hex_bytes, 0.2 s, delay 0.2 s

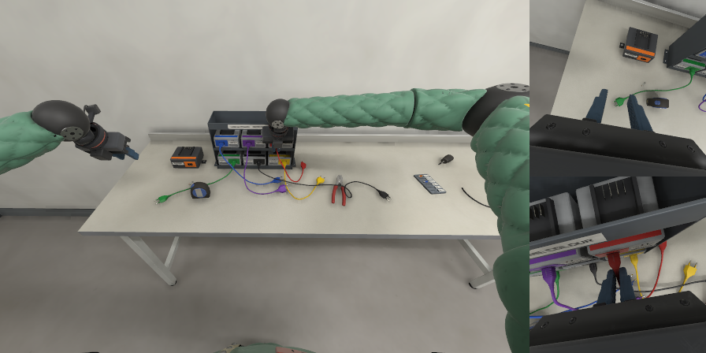R 49 455 650, 1 91 41, 100 -1 0, 8. L -446 379 499, 0 85 52, 100 0 0, 36. Base. Head 0 43. Camera 605, 0 69 73, 100 0 0

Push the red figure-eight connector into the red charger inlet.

7F68057FC800800800AB27FF8057FA800800800AC1805800800800800
